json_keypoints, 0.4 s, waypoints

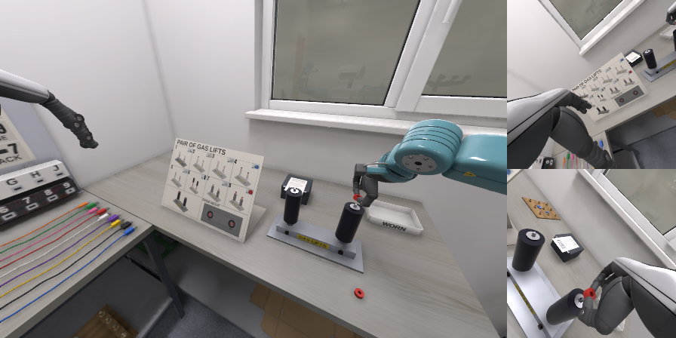R 633 -187 204, 0 1 -100, 100 0 0, 6, tips 18 32 107, 18 61 109, 6 45 62. L 379 364 398, 0 0 -100, -100 0 0, 96, tips 15 12 123, 21 -106 124, 4 -106 125. Base. Head 12 29. Camera 219 19 500, 86 18 -48, 21 -98 0
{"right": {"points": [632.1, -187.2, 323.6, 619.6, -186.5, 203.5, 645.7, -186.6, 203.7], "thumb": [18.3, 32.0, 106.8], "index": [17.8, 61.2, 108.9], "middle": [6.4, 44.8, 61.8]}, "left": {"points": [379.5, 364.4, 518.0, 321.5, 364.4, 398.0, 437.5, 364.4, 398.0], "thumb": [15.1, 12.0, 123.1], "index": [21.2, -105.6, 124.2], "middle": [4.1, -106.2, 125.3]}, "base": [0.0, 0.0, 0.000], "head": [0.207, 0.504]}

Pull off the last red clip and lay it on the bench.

{"right": {"points": [624.8, -185.3, 330.3, 615.4, -185.3, 210.2, 635.4, -185.0, 210.3], "thumb": [17.4, 37.3, 103.0], "index": [20.0, 51.2, 102.9], "middle": [6.4, 45.0, 62.1]}, "left": {"points": [379.6, 364.4, 518.0, 321.6, 364.3, 398.0, 437.6, 364.2, 398.0]}}
